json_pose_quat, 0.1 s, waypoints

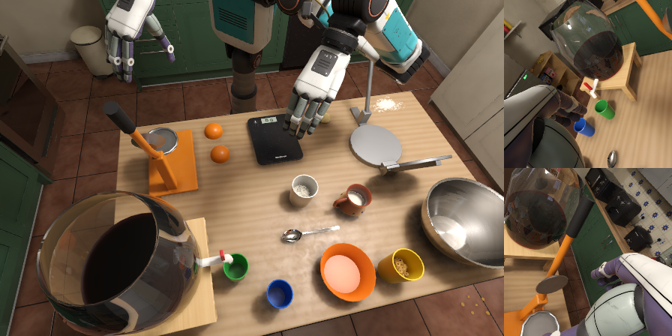R 484 78 1329, 0 0 -100, 100 0 0, 93, tips 38 3 124, 22 110 116, 4 112 122, -13 108 118, -28 102 98. L 378 407 1284, 0 0 -100, -100 0 0, 93, tips 15 10 122, 21 -103 119, 4 -105 123, -13 -106 119, -28 -101 98. Camera 769 523 1694, -44 -26 -86, -55 83 3
{"right": {"position": [0.484, 0.078, 1.329], "rotation": [0.000, -0.707, -0.708, 0.000], "gripper": 0.093, "thumb": [0.038, 0.003, 0.124], "index": [0.022, 0.110, 0.116], "middle": [0.004, 0.112, 0.122], "ring": [-0.013, 0.108, 0.118], "little": [-0.028, 0.102, 0.098]}, "left": {"position": [0.378, 0.407, 1.284], "rotation": [0.000, 0.707, -0.707, 0.000], "gripper": 0.093, "thumb": [0.015, 0.010, 0.122], "index": [0.021, -0.103, 0.119], "middle": [0.004, -0.105, 0.123], "ring": [-0.013, -0.106, 0.119], "little": [-0.028, -0.101, 0.098]}}

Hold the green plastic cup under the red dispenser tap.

{"right": {"gripper": 0.045, "thumb": [0.071, 0.086, 0.085], "index": [0.026, 0.138, 0.095], "middle": [0.004, 0.144, 0.103], "ring": [-0.016, 0.134, 0.100], "little": [-0.036, 0.114, 0.088]}}
